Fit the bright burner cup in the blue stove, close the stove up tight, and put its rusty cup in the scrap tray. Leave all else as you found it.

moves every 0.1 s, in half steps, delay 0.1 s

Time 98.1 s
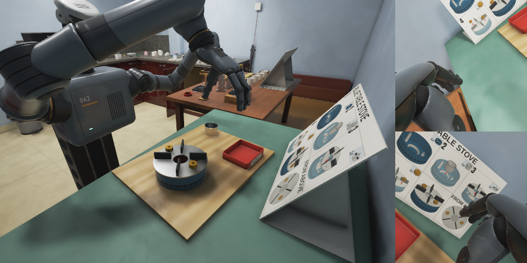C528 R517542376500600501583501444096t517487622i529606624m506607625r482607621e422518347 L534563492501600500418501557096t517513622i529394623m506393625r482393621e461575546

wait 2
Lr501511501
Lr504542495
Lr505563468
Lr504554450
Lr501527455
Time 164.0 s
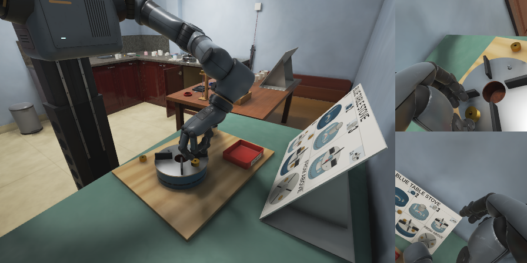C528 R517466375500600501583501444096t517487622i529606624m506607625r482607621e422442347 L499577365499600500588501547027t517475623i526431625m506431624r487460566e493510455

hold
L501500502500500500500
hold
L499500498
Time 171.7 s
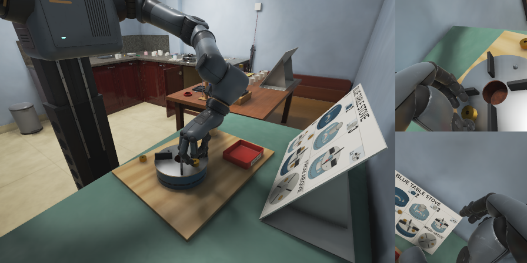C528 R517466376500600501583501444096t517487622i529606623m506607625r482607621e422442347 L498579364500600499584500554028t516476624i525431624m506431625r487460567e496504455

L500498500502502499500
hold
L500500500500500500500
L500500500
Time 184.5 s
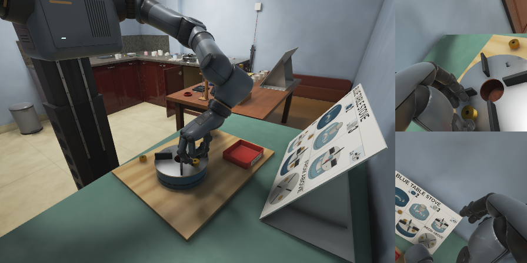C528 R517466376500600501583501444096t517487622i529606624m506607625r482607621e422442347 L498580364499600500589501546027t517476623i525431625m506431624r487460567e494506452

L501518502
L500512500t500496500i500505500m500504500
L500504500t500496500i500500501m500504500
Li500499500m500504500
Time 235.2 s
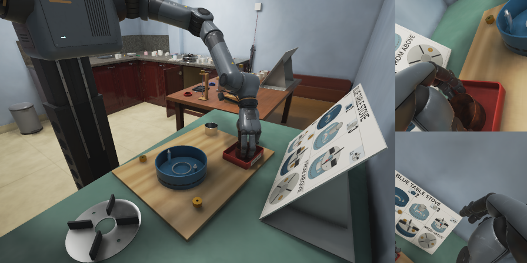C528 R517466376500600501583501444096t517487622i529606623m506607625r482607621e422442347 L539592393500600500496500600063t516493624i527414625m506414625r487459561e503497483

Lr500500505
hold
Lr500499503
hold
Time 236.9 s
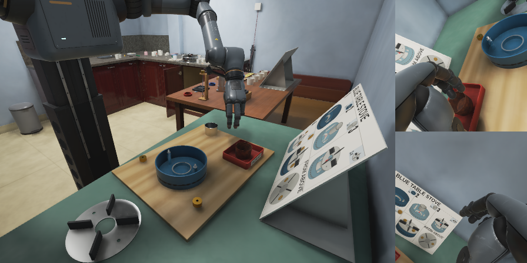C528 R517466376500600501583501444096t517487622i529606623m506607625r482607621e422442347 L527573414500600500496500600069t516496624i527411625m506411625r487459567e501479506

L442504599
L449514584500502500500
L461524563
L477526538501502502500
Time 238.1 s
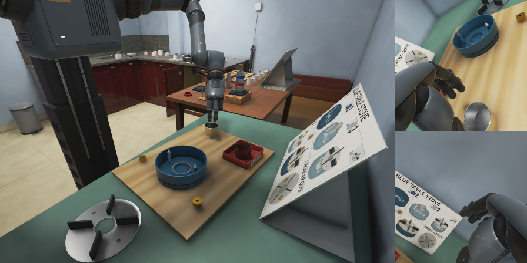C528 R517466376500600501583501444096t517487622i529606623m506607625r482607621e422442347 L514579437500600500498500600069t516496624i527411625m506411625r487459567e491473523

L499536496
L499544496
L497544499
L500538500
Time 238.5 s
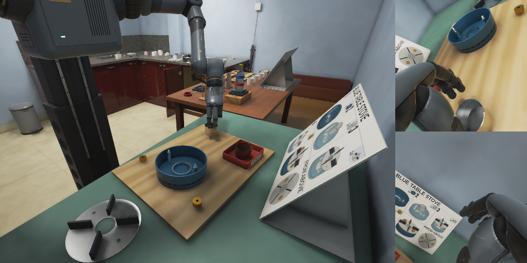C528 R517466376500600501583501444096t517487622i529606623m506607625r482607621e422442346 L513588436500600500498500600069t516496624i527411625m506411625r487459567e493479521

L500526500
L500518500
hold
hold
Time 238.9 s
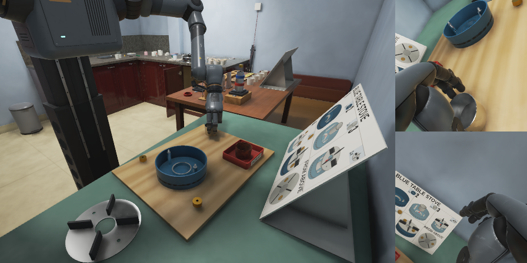C528 R517466376500600501583501444096t517487622i529606624m506607625r482607621e422442347 L513592436500600500498500600069t516496624i527411625m506411625r487459567e493482520

hold
Lt500498500i500503500m500503500
Lt500496500i500505500m500505500
hold
Lt500496500i500505500m500505500
Lt500496500i500505500m500505500
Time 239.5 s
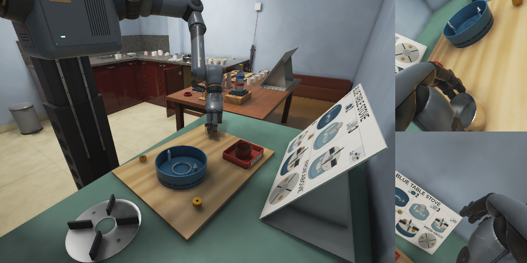C528 R517466376500600501583501444096t517487622i529606624m506607625r482607621e422442347 L513592436500600500498500600062t516493624i527415625m506415625r487459567e493482520

Li500505500m500505500
Lt500496500i500505500m500505500
Lt500496500i500505500m500506500
Lt500496500i500505500m500506500
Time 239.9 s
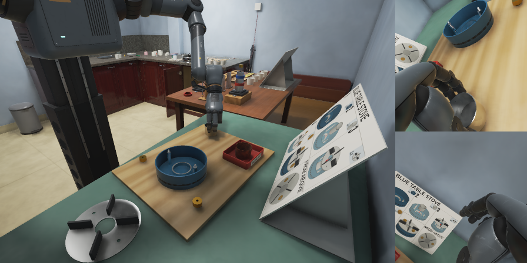C528 R517466376500600501583501444096t517487622i529606623m506607625r482607621e422442347 L513592436500600500498500600053t516489624i527420625m506420625r487459567e493482520

Lt500501500i500501500m500501500
Lt501496500i500501500m500501499r500500499
Lt501491499i500502499m500503498r500500497
Lt501488499i500504499m500505498
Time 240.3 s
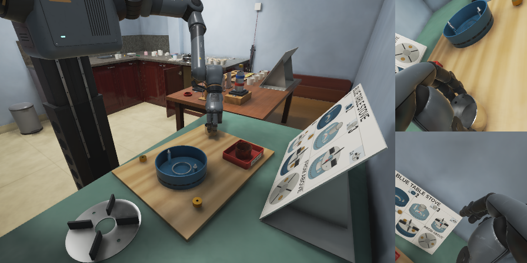C528 R517466376500600501583501444096t517487622i529606623m506607625r482607621e422442347 L513592436500600500498500600049t517488624i526422625m506422625r487459566e493482520

Lr500500497
Lt500489499i500506500m500506499r500500497
Lr500500497
Lr500500497
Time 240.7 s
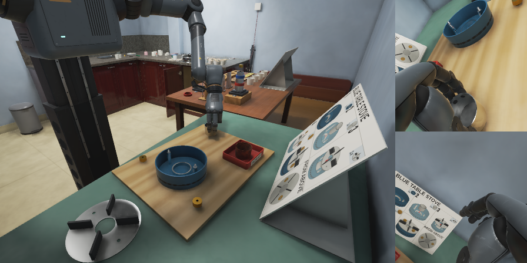C528 R517466376500600501583501444096t517487622i529606623m506607625r482607621e422442347 L513592436500600500498500600048t517487624i526423625m506423624r487459562e493482520

Lr500500497
L500488500
L500474500r500499497
L500452500
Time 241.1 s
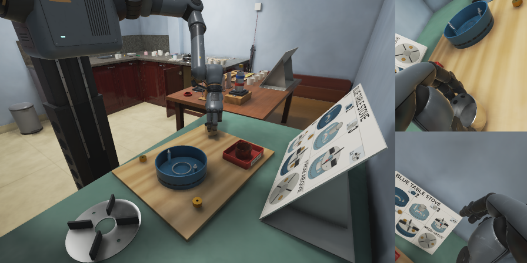C528 R517466376500600501583501444096t517487622i529606623m506607625r482607621e422442347 L513590436500600500498500600048t516487624i526423625m506423624r487459559e493480521

L499434498
L497426491r500499499
L491432480
L479450454
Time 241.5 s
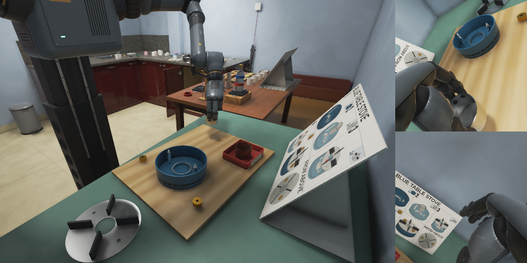C528 R517466376500600501583501444096t517487622i529606623m506607625r482607621e422442347 L513577435500600500498500600048t516487624i526423625m506423624r487458557e491474523

L469472431500498500500
L462488412e526536465
L458496400
L456500395500498500500
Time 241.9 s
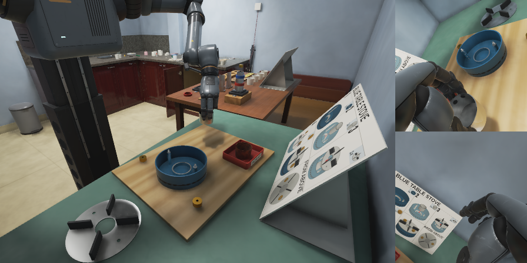C528 R517466376500600501583501444096t517487622i529606624m506607625r482607621e422442347 L506572420500600500497500600048t516487624i526423625m506423624r486458557e493476520

L454500395
L454498395
L455500397497498499500
L455500397e517550417
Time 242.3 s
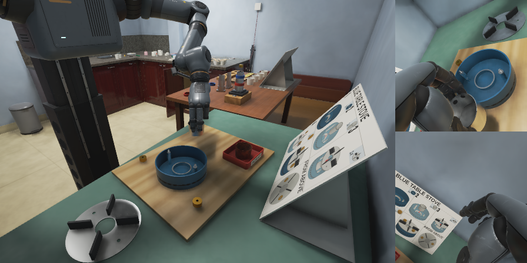C528 R517466376500600501583501444096t517487622i529606623m506607625r482607621e422442347 L495572394500600500496500600048t516487624i526423625m506423624r486458557e500492502

L456500401
L462506412
L471514432500498500500
L481518458
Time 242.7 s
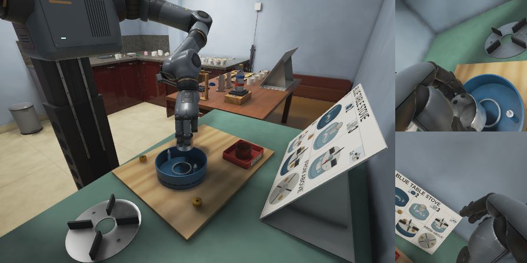C528 R517466375500600501583501444096t517487622i529606624m506607625r482607621e422442347 L488573377500600500495500600048t516487624i526423625m506423624r486458557e502499489

L489516483
L497510497
hold
L500500500
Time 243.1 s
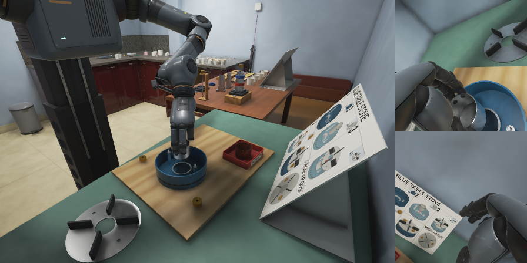C528 R517466376500600501583501444096t517487622i529606623m506607625r482607621e422442347 L486576373500600500494500600048t516487624i526423625m506423624r486458557e501503483

hold
hold
L498508501
L498518501
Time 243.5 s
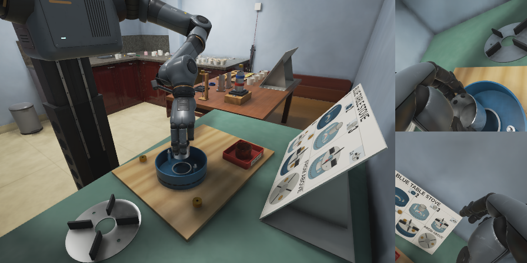C528 R517466376500600501583501444096t517487622i529606623m506607625r482607621e422442347 L486576373500600500494500600048t516487624i526423625m506423624r486458557e501504483

L497532499
L497540499
L498544501
L500540500
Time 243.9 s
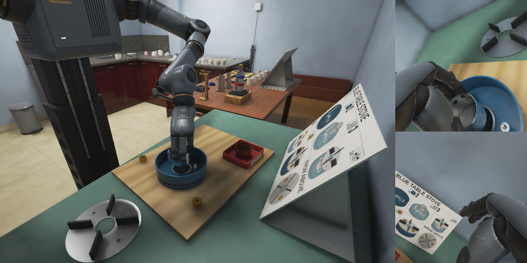C528 R517466376500600501583501444096t517487622i529606624m506607625r482607621e422442347 L486583373499600500494500600048t516487624i526423625m506423624r486458557e500507482

L500530500
L498522501499500498500
L498516501
L500516500
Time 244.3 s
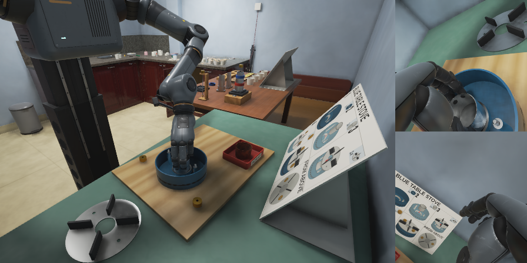C528 R517466376500600501583501444096t517487622i529606624m506607625r482607621e422442347 L486590373500600500494500600048t516487624i526423625m506423624r486458557e497512481

L500512500
L500508500
hold
hold
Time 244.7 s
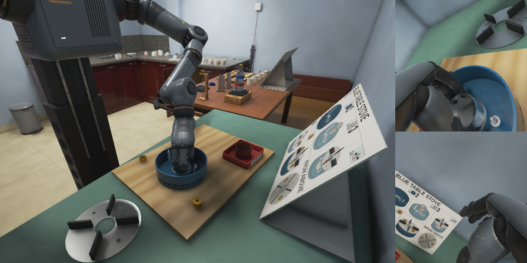C528 R517466376500600501583501444096t517487622i529606623m506607625r482607621e422442347 L486591373500600500494500600048t516487624i526423625m506423624r486458557e497513481

Lt502492499i500504499m500504499
Lt501497500i500501500m500501500
Lt500501500i500499500m500499500
Lt500501500i500499500
Lt500502500i500498500m500498500
Lt500502500i500497500m500497500
Lt500505500i501493500m500493500r500501501
Li501493500m500493500r500501505
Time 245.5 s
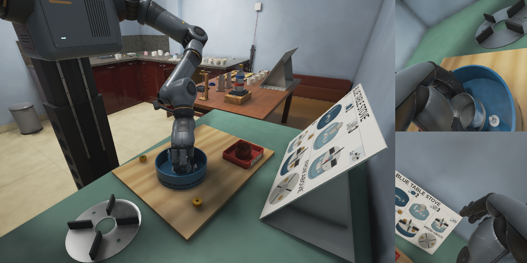C528 R517466376500600501583501444096t517487622i529606623m506607625r482607621e422442347 L486592373500600500494500600056t516491623i527419625m506418625r487458557e497513481

Lr500502506
Lt501501500r500502506
Lr500501505
Lr500500504
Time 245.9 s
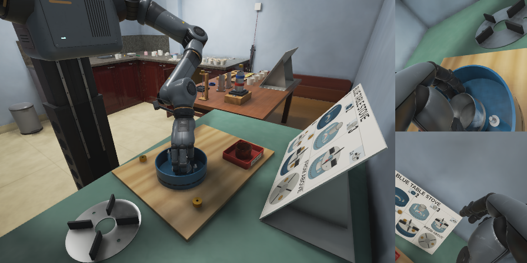C528 R517466376500600501583501444096t517487622i529606623m506607625r482607621e422442347 L486592373500600500494500600064t517494623i527414625m506413625r487460564e497513481

hold
hold
L500488500
L500472500
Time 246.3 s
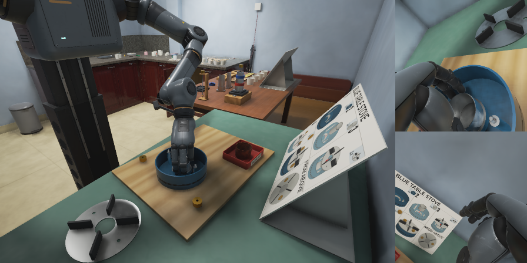C528 R517466376500600501583501444096t517487622i529606623m506607625r482607621e422442347 L486591373500600500494500600064t517494623i527414625m506413625r487460566e497513481

L500450500e517466505
L497432497
L489432487
L478442470t500497500i500503500m500503500
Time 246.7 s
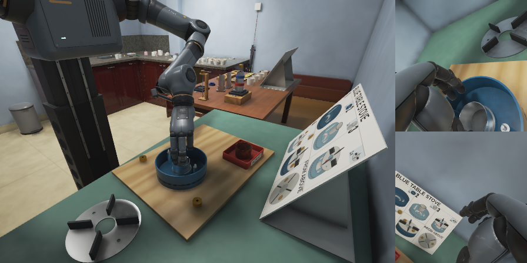C528 R517466376500600501583501444096t517487622i529606623m506607625r482607621e422442347 L485578372500600500494500600064t517494623i527414625m506413625r487460566e500506481

L461462444t500491500i499508500m500508500
L447480423t500487500i499512500m500512500
L437494412t500488500i499512500m500512500e480518409
L435498407500498500500t500490500i499512500m500512500e472518404
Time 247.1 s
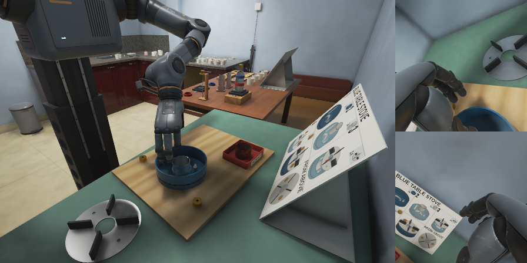C528 R517466376500600501583501444096t517487622i529606623m506607625r482607621e422442347 L477573360500600500494500600045t517485624i526423625m506422625r487460566e499506472

L432498405t500491500i500505500m500505500e462518401
L433498407t500492500i499505500m500505500e455514406
L434502411t500497500i500504500m500504500e449512410
L441510419497498499500i500501500m500501500e444512420
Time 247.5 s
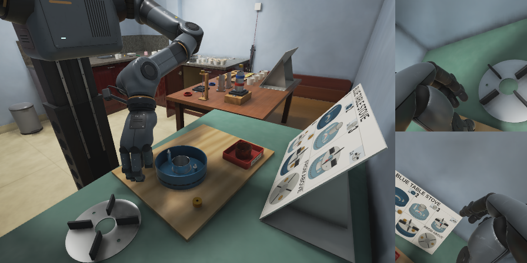C528 R517466376500600501583501444096t517487622i529606624m506607625r482607621e422443347 L460573338499600501494499600025t517474624i525432625m506432625r487460566e489510446

L454526438t500497499i500503499m500502499
L470542458t500499500i500501500m500501500
L487558481t500498500i500502500m500502500
L497564497t500495499i500503499m500503499r500500498
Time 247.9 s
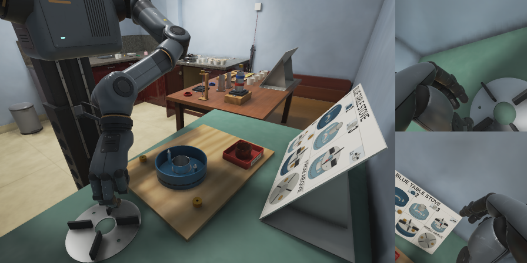C528 R517466375500600501583501444096t517487622i529606623m506607625r482607621e422442347 L453580328500600500493500600022t517473623i525434624m506433624r487460566e481512437

L501554502t500500501i500499500m500501500r500500501
L503534501t500501500i500499500m500499500r500500501
L501516502r500500501
L501506502t500501500
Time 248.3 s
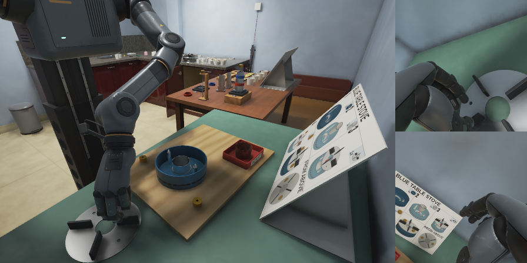C528 R517466376500600501583501444096t517487622i529606624m506607625r482607621e422442347 L453589328500600500493500600021t517472624i525434624m506434624r487460567e476517436

hold
hold
L501508502500498500500
L501516502500496500500
L498524501500496500500
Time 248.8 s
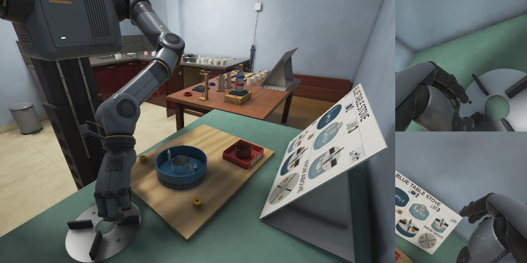C528 R517466376500600501583501444096t517487622i529606623m506607625r482607621e422442347 L454590328500600500492500600022t517473624i525434624m506433624r487460567e475518436

L498528501500496500500
L498530501
L501528502
L500522500
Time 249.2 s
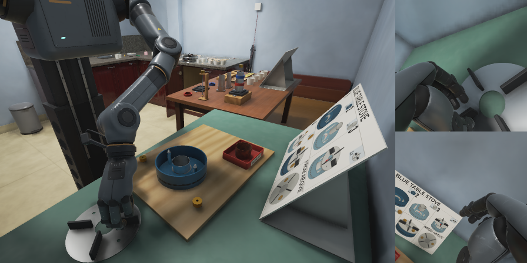C528 R517466376500600501583501444096t517487622i529606623m506607625r482607621e422442347 L453597328500600500489500599022t517473624i525434624m506433624r487460567e471522436

L500514500e496500495
hold
L500502500
L500500500
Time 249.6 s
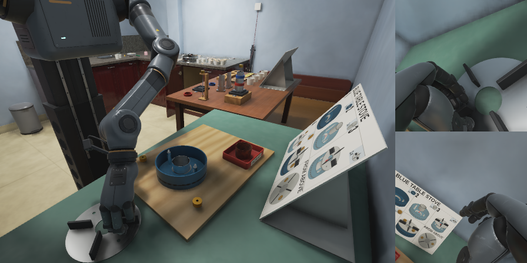C528 R517466376500600501583501444096t517487622i529606623m506607625r482607621e422442347 L453600328500600500489500599022t517473624i525434624m506433624r487460567e471522435

Lt500495500i500504500m500504500
hold
Lt500495500i500504500m500505500
Lt500495500i500504500m500505500
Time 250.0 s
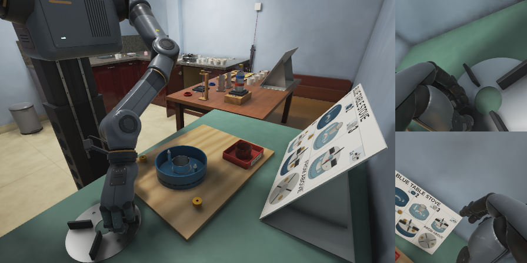C528 R517466376500600501583501444096t517487622i529606624m506607625r482607621e422442347 L453600328500600500489500599015t517469624i525437624m506437624r487460567e471522435

Lt500496500i500504500m500505500
Lt500496500i500504500m500505500
Lt500495500i500505500m500505500
Li500505500m500505500
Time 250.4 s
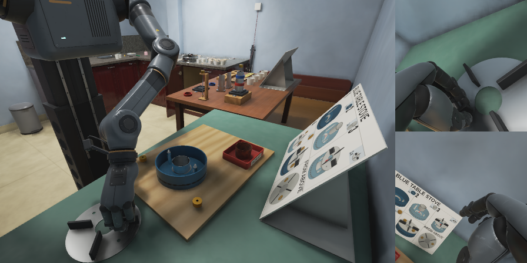C528 R517466376500600501583501444096t517487622i529606624m506607625r482607621e422442347 L453600328500600500489500599004t517464624i524442625m506443625r487460567e471522435

Lt500499500i500505500m500500499
Lt501491497i500504499m500504498
Lt503473487i499512494m500512493r500500498
Lt506458475i498520489m500520488r500500497
Lt508456472i498523488m500522487
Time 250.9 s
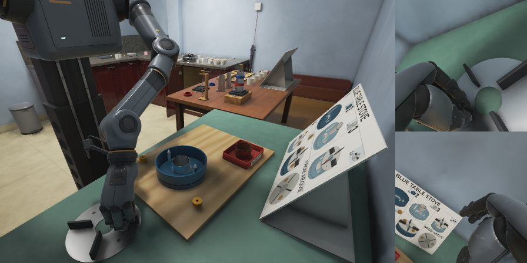C528 R517466376500600501583501444096t517487622i529606624m506607625r482607621e422442347 L453600328500600500489500599001t517462623i524444625m506444624r487460566e471522435

Li498523488r500500497
Lm500522487r500500497
hold
Lr500500497
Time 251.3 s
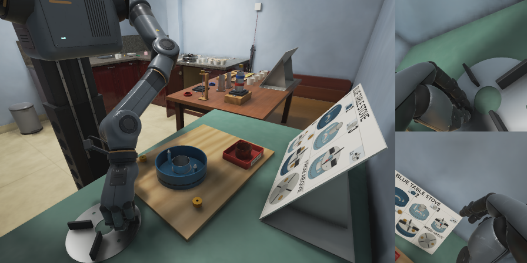C528 R517466376500600501583501444096t517487622i529606624m506607625r482607621e422442347 L453600328500600500489500599000t516460623i524444624m506444624r487460562e471522435

L500498500
L500494500
L500484500r500499497
L500468500
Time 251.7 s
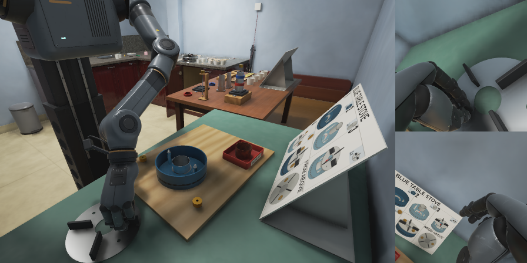C528 R517466376500600501583501444096t517487622i529606623m506607625r482607621e422442347 L453599328500600500489500599000t516460623i524444624m506444624r487460560e471522435

L500450500
L498430501
L501420502r500499499
L501418502e533464503
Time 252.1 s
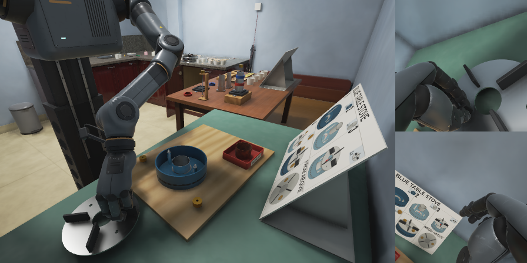C528 R517466375500600501583501444096t517487622i529606623m506607625r482607621e422442347 L454589328500600500489500599000t516460623i524444624m506444624r487459557e476518437

L510428509e535466509
L523444523e540472522
L538464541
L552482556
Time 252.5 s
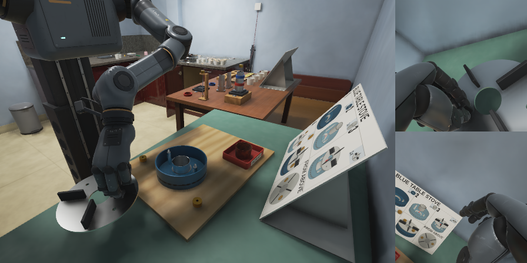C528 R517466375500600501583501444096t517487622i529606623m506607625r482607621e422442347 L457573332500600500489500599000t516460623i524444624m506444624r486458556e486511442

L562496565501502502500
L565498568
L563500569500502500500e540482571
L563500569502502499500
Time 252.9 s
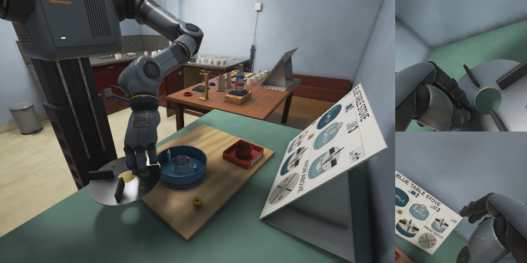C528 R517466376500600501583501444096t517487622i529606624m506607625r482607621e422442347 L470572345500600499490501600000t516460623i524444624m506444624r486458556e495509457

L563500569503502501500
L565498568501502502500
L565500568501502502500
L566500570
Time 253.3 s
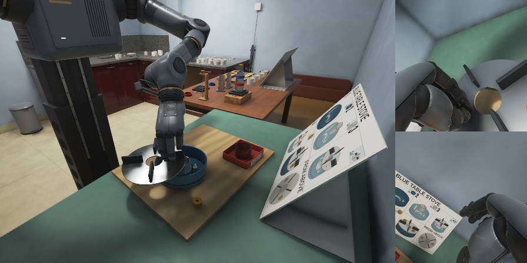C528 R517466375500600501583501444096t517487622i529606624m506607625r482607621e422443347 L482572358500600500492500600000t516460623i524444624m506444624r486458556e499506469

L557504564500502500500
L546512551
L532518535e504484524
L518518519e503490509
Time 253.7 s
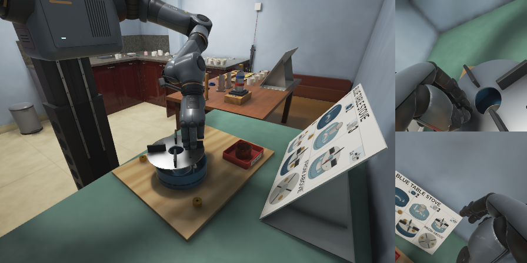C528 R517466376500600501583501444096t517487622i529606624m506607625r482607621e422442347 L495574372501600499493501600000t516460623i524444624m506444624r486458556e502501483

L508512505503500501500e500500500
Lt509458473i498524487r500499500e499504498
hold
L498498501
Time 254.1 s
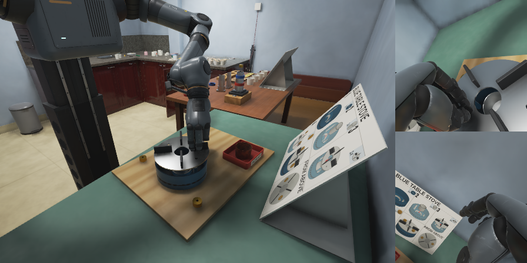C528 R517466375500600501583501444096t517487622i529606623m506607625r482607621e422443347 L497577374500600500493500600000t516460623i524444624m506445624r486457556e502501483

hold
L498500501498500501500
L498506501496502501500
L499512503497502503500
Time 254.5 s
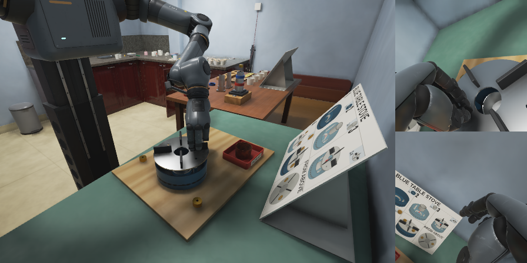C528 R517466376500600501583501444096t517487622i529606623m506607625r482607621e422443347 L497577374500600499494501600000t516460623i524444624m506445624r486457556e502502484

L499516503495504504500
L497518503495504504500
L497518503
L498514501498500501500
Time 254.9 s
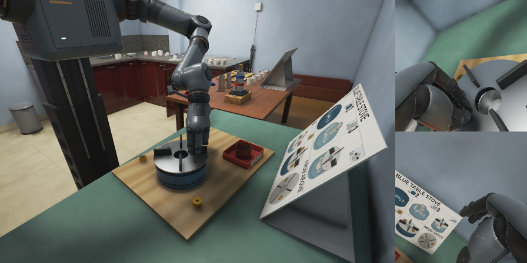C528 R517466376500600501583501444096t517487622i529606624m506607625r482607621e422443347 L496581374498600497496503600000t516460623i524444624m506445624r486457556e501504485

L500512500
L500510500
L500508500
L500504500
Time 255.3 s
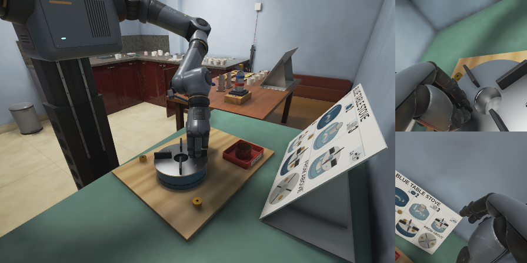C528 R517466376500600501583501444096t517487622i529606623m506607625r482607621e422443347 L496583374498600496496504600000t516460623i524444624m506445624r486457556e500505484

hold
L498500501
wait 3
Lt507467482i498519491m500516491
Lt502488496i499507498m500506498
Lt500501500i500499500m500499500
Lt500501500i500499500m500499500
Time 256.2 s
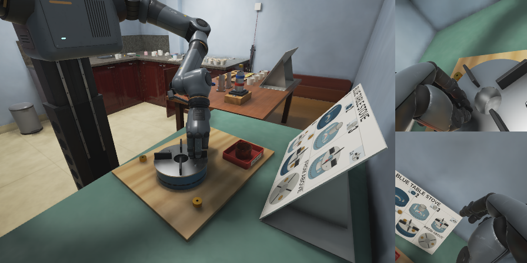C528 R517466376500600501583501444096t517487622i529606623m506607625r482607621e422443347 L496584374498600496496504600001t517461623i524443625m506444624r486457556e500506484

Lt500501499i500498499m500498499
Lt500501500i500498500m500498500
Lt500506500i501494500m500494500r500501502
Lt500512500i501490500m500490500r500501505
L500500500t500510500i501493500m500492500r500501505
